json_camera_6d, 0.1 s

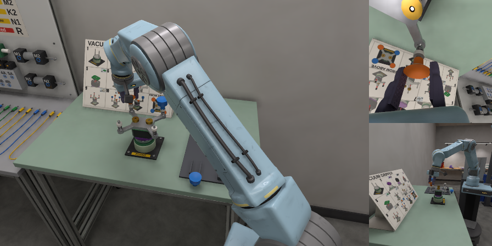R -211 -86 856, -13 65 75, -84 33 -43, 38. Base. Camera 651, 2 -78 -62
{"arm": {"position": [-0.211, -0.086, 0.856], "rotation": [0.530, 0.684, -0.501, -0.839, 0.335, -0.429], "gripper": 0.038}, "base": [0.000, 0.000, 0.000]}

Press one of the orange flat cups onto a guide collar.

{"arm": {"position": [-0.212, -0.081, 0.860], "rotation": [0.529, 0.684, -0.502, -0.839, 0.335, -0.429], "gripper": 0.028}, "base": [0.000, 0.000, 0.000]}
